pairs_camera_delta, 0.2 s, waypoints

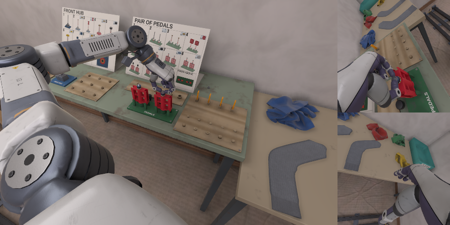R 574 304 96, 0 70 72, 74 -49 47, 96, tips 15 -12 123, 21 106 124, 4 106 125, -13 107 122, -28 104 102. L -21 -79 665, 0 70 72, -96 -21 21, 2, tips 18 -34 106, 18 -57 108, 6 -43 73, -10 -40 65, -22 -39 59. Base. Head 47 46. Camera 535, 0 -70 -72

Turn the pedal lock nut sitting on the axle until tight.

R: position x=+0 y=+0 z=+0 thumb thumb_x=+0 thumb_y=+0 thumb_z=+0 | L: position x=+0 y=+0 z=+0 grip=-2 thumb thumb_x=+5 thumb_y=-29 thumb_z=-22 index index_x=+7 index_y=+26 index_z=-24 middle middle_x=+0 middle_y=+0 middle_z=-3 ring ring_x=+0 ring_y=+0 ring_z=-2 little little_x=+1 little_y=+0 little_z=-3 | base forward=+0 left=+0 turn_left=+0.0
